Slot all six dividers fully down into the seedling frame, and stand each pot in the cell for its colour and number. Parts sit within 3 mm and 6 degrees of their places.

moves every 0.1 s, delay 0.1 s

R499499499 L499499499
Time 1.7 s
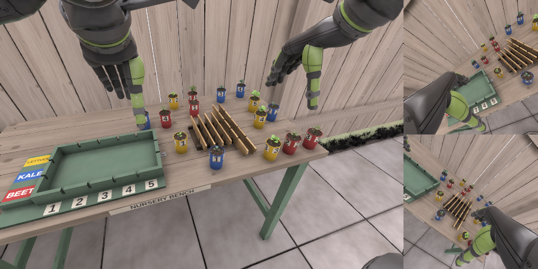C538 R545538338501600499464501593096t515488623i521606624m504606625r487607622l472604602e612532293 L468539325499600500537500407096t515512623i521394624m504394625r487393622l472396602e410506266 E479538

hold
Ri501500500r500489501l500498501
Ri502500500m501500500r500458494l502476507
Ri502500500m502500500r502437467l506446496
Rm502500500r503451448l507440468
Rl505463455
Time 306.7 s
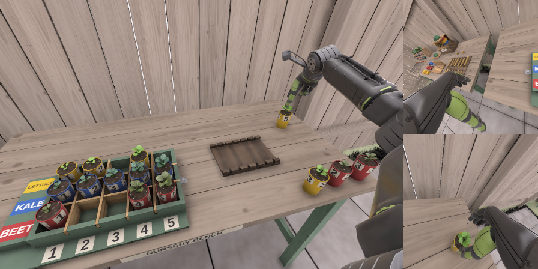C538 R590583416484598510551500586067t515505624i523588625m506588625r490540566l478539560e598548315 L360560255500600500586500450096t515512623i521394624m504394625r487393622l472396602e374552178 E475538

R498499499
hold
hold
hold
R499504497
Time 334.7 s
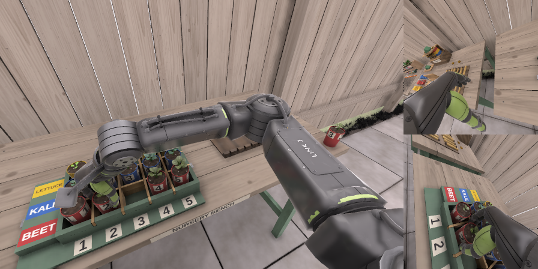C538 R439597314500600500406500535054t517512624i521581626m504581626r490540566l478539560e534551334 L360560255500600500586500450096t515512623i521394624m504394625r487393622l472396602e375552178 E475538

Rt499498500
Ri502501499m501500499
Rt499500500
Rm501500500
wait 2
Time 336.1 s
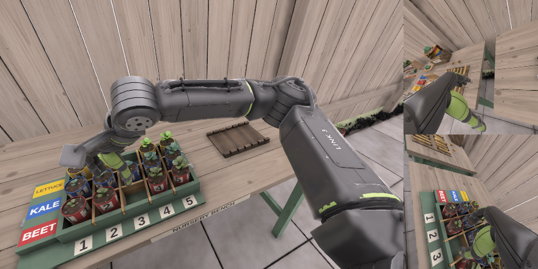C538 R451579319500600500409500541067t515506624i524588625m506588626r490540566l478539560e543541334 L360560255500600500586500450096t515512623i521394624m504394625r487393622l472396602e375552178 E475538

R551499520499509500500e550502495
R551499519499509500500
R551499519500509500500
R551500519500510500500
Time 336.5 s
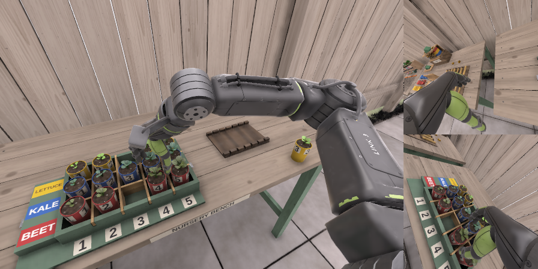C538 R470578326499600499414499552067t515506624i524588625m506588626r490540566l478539560e566542332 L360560255500600500586500450096t515512623i521394624m504394625r487393622l472396602e374552178 E475538

R551500519499510500500
R551499519499509500500
R551499520499509500500
R551500520499509500500
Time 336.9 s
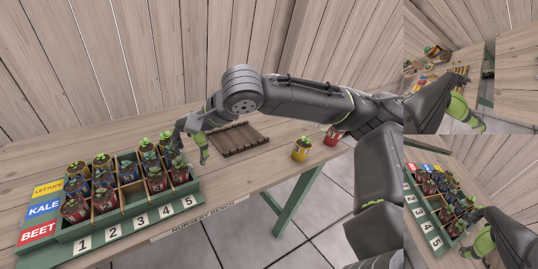C538 R495578335498600499424499565067t515506624i524588625m506588626r490540566l478539560e587546324 L360560255500600500586500450096t515512623i521394624m504394625r487393622l472396602e374552178 E475538

R551500520500509500500
R551499520500510500500
R551499520500510500500
R551499519499509500500
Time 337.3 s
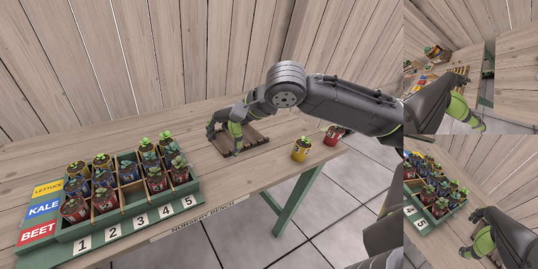C538 R514578343497600498433499574067t515506624i524588625m506588626r490540566l478539560e604550310 L360560255500600500586500450096t515512623i521394624m504394625r487393622l472396602e374552178 E475538

R551499520499509500500
R550499520500509500500
R550500520500510500500
R550500520500510500500
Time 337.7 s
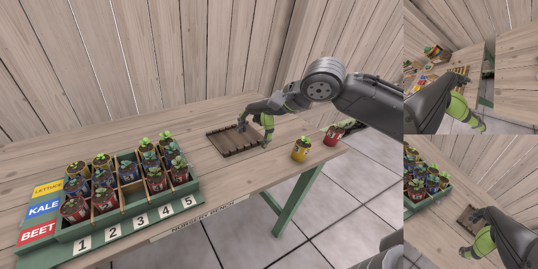C538 R539578352496600498445500584067t515506624i524588625m506588626r490540566l478539560e615551296 L360560255500600500586500450096t515512623i521394624m504394625r487393622l472396602e374552178 E475538

R550499520500509500500
R550500520500509500500
R550500520500510501500e507504484
R551499520500510501500e505504488
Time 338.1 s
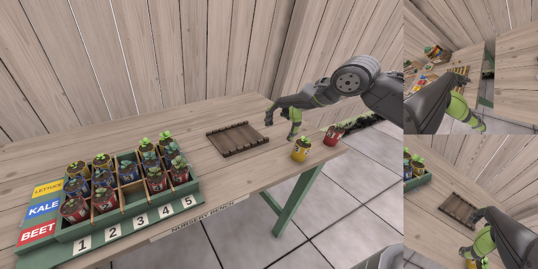C538 R561578360496600498458500591067t515506624i524588625m506588626r490540566l478539560e620552285 L360560255500600500586500450096t515512623i521394624m504394625r487393622l472396602e374552178 E475538

R550499520500509500500e504502492
R550499520500509500500e503500495
R550500520500510500500e502500498
R550500520500510500500e501500501
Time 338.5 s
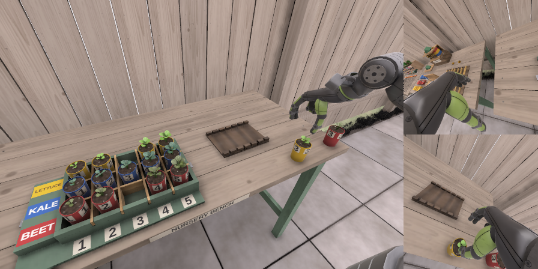C538 R583578369494600498471500596067t515506624i524588625m506588626r490540566l478539560e621553281 L359560255500600500586500450096t515512623i521394624m504394625r487393622l472396602e374552179 E475538

R550500520500510500500e499500504
R550499520500509500500
R549499520500509500500
R548500520501509500500
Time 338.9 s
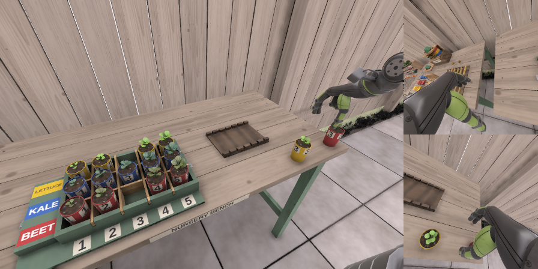C538 R606578377493600499485500599067t515506624i524588625m506588626r490540566l478539560e621553283 L359560255500600500586500450096t515512623i521394624m504394625r487393622l472396602e374552178 E475538

R545501518501508500500
R539503515500506499500
R526507511500504499500
R514509507
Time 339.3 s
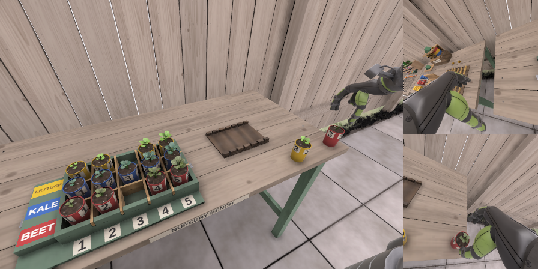C538 R624580384492600500495500600067t515506624i524588625m506588626r490540566l478539560e618552289 L359560255500600500586500450096t515512623i521394624m504394625r487393622l472396602e374552178 E475538

R505506503
hold
hold
hold
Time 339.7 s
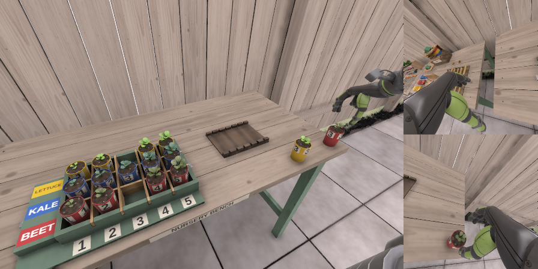C538 R627582385493600500496500600067t515506624i524588625m506588626r490540566l478539560e617552291 L359560255500600500586500450096t515512623i521394624m504394625r487393622l472396602e374552178 E475538

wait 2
R498499500
R497500500
hold
R498499500
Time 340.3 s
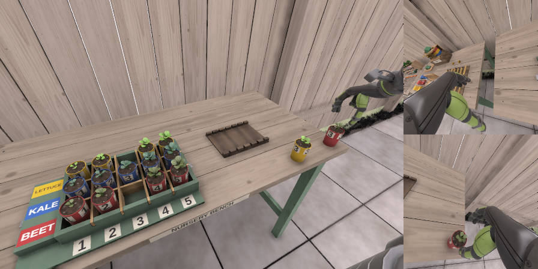C538 R626582385493600500496500600067t515506624i524588625m506588626r490540566l478539560e618552290 L359560255500600500586500450096t515512623i521394624m504394625r487393622l472396602e374552178 E475538

hold
hold
R499505498
R499512496
R500521496
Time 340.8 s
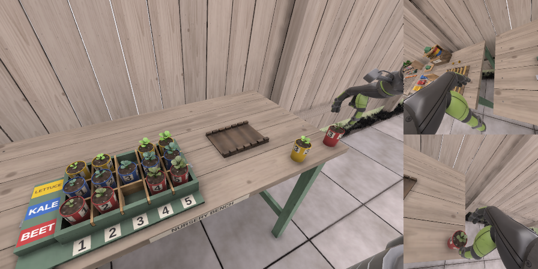C538 R626582385493600500496500600067t515506624i524588625m506588626r490540566l478539560e618552290 L359560255500600500586500450096t515512623i521394624m504394625r487393622l472396602e374552178 E475538

R499526498
R499525500
R499520500
R499514500
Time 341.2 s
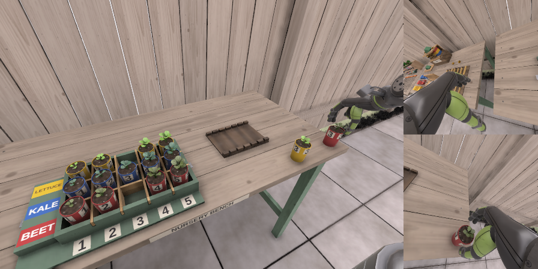C538 R626593384493600500496500600067t515506624i524588625m506588626r490540566l478539560e619553287 L359560255500600500586500450096t515512623i521394624m504394625r487393622l472396602e374552178 E475538

R499510500
hold
R500501500
hold
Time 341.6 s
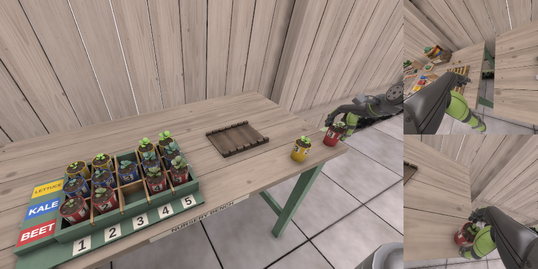C538 R626598384493600500496500600067t515506624i524588625m506588626r490540566l478539560e619553286 L359560255500600500586500450096t515512623i521394624m504394625r487393622l472396602e374552178 E475538

hold
Rt501507500i498496500m498495500
Rt501510500m498496500
Rt501510500i498496500m498496500
Rt501508500i499497500m499496500
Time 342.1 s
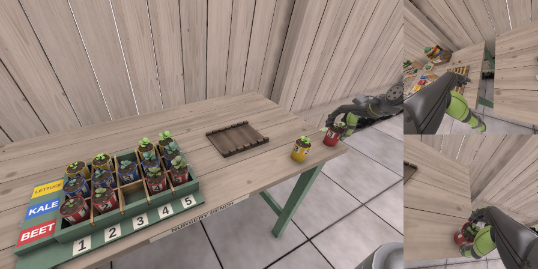C538 R626598384493600500496500600058t516511625i522585625m505585626r490540566l478539560e619553286 L359560255500600500586500450096t515512623i521394624m504394625r487393622l472396602e374552178 E475538

Ri500497500
Ri500497500m500496500
Ri500497500m500496500
hold
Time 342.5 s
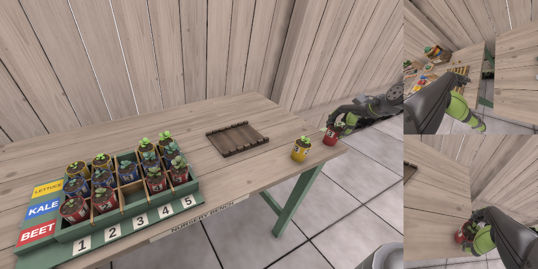C538 R626598384493600500496500600047t517518625i521581625m504580626r490540566l478539560e619553286 L359560255500600500586500450096t515512623i521394624m504394625r487393622l472396602e374552178 E475538

Rt500502500m500496500
Rt500503500i500498501
hold
Ri500498501
R499497500i500495500
R499489500
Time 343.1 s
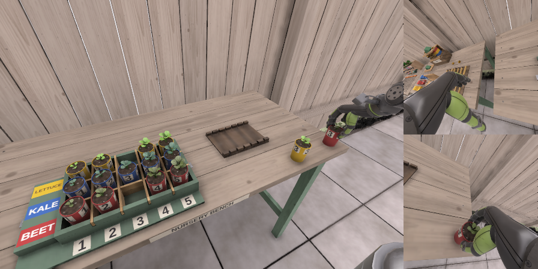C538 R626598384493600500496500600045t517518625i521579626m504578626r490540566l478539560e619553286 L359560255500600500586500450096t515512623i521394624m504394625r487393622l472396602e374552178 E475538

R499479500
R499465500
R499452499500499500500
R496446498500496500500
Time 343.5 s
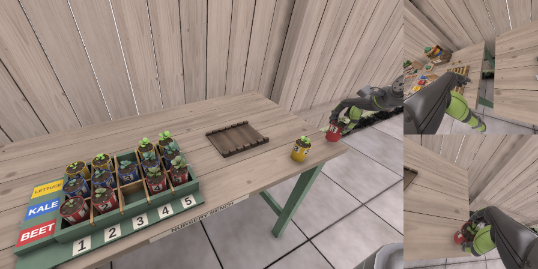C538 R626592384493600500496500600045t517517625i522578626m504577626r490540566l478539560e619552287 L359560255500600500586500450096t515512623i521394624m504394625r487393622l472396602e374552178 E475538

R491447496500493500500
R476457491500491500500
R462470486500490499500
R453484483500490499500
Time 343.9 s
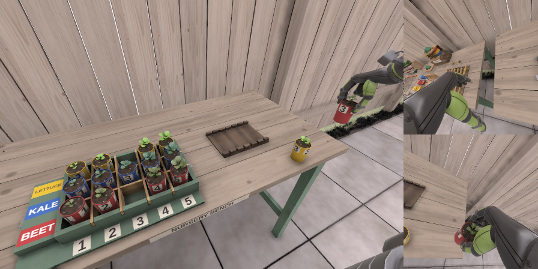C538 R621569382492600500487499599045t517517625i522578626m504577626r490540566l478539560e617551292 L359560255500600500586500450096t515512623i521394624m504394625r487393622l472396602e374552178 E475538

R448494481499490500500
R446499480499490501500
R446500481500491501500e504503492
R447501481500491500500e503503496
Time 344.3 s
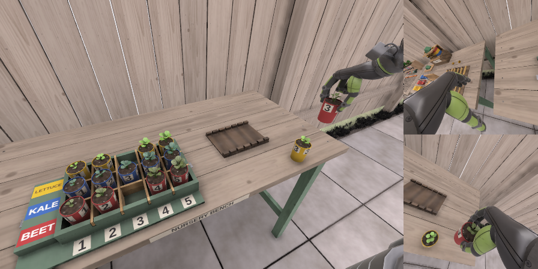C538 R600565374494600499473500596045t517517625i522578626m504577626r490540566l478539560e619551287 L359560255500600500586500450096t515512623i521394624m504394625r487393622l472396602e374552178 E475538

R447500481499490500500e501501500
R446499481499490501500e500499503
R446500481499490501500e498499506
R447500481500491500500e497499509
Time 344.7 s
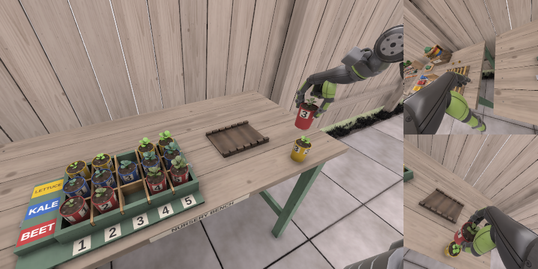C538 R580565367494600498461500592045t517517625i522578626m504577626r490540566l478539560e619552287 L359559255500600500586500450096t515512623i521394624m504394625r487393622l472396602e374552178 E475538

R448499481500491500500
R448499481500490501500
R448499481499490501500
R448499481499490500500
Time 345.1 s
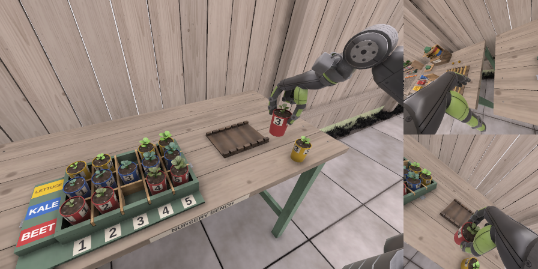C538 R554565358494600497447499585045t517517625i522578626m504577626r490540566l478539560e617551292 L360560255500600500586500450096t515512623i521394624m504394625r487393622l472396602e374552178 E475538

R447499481500491500500
R448500481500491500500e482493525
R448499481500490500500e479490527
R448498481500490501500e476491528
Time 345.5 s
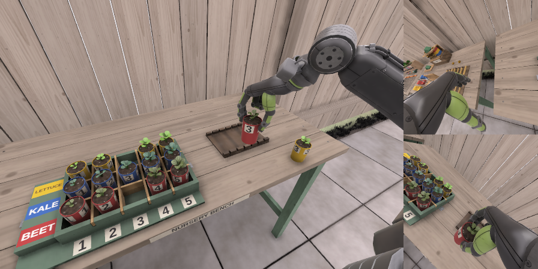C538 R534565350495600496437500578045t517517625i522577626m504577626r490540566l478539560e610549302 L360560255500600500586500450096t515512623i521394624m504394625r487393622l472396602e374552178 E475538

R448500481500491501500e472491529
R449500481500491500500e468489529
R448499481500491500500
R448499481500491500500
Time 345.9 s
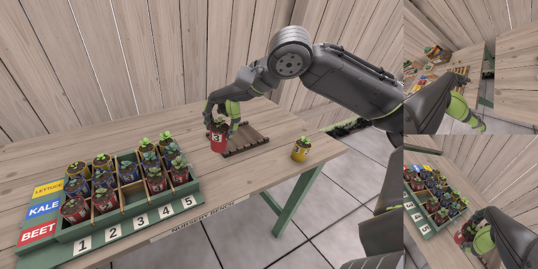C538 R508565341496600495425500566045t517517625i522577626m504577626r490540566l478539560e598545315 L360560255500600500586500450096t515512623i521394624m504394625r487393622l472396602e374552178 E475538

R449499481500490501500
R449499481500490501500
R449499481500491500500
R449499481500491500500e452489516
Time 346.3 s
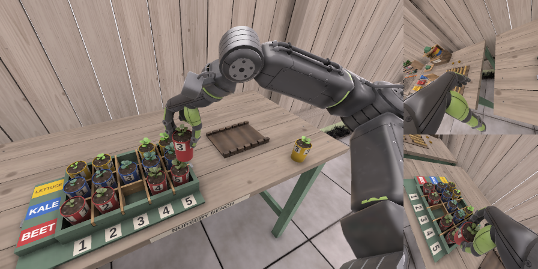C538 R486565333496600495416500555045t517517625i522577626m504577626r490540566l478539560e580541326 L360560255500600500586500450096t515512623i521394624m504394625r487393622l472396602e374552178 E475538

R450500481500491501500
R451506481500491501500
R456515483500491500500
R469527489500492501500
